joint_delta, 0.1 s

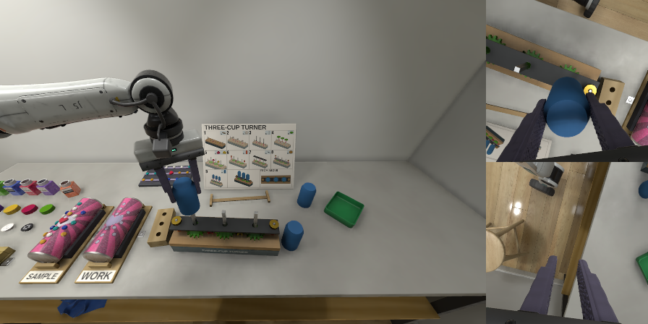R joints 133 84 -95 129 -61 116 -55, 270 -351 329, 0 0 -100, 96 28 0, 30. L joints 108 50 -98 111 -77 92 -83, 421 217 238, 0 0 -100, -60 80 0, 56. Torso joints 391. Base. Head 10 38. Camera 155 14 573, 78 13 -61, 17 -99 0

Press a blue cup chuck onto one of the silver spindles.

L493501499510498492510490 B500500500 E499500
